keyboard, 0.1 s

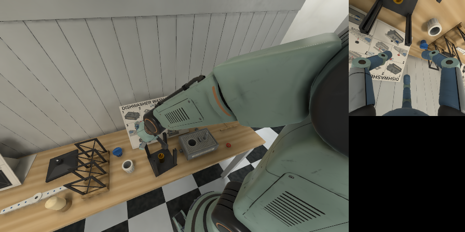R -144 467 327, -40 85 34, -87 -24 -42, 73, tips 0 -45 146, 38 22 146, -39 22 146. Base. Camera 724, 0 71 70, 100 0 0

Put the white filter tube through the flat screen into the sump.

> a25 f6 s11 k3 q4 l5 x1
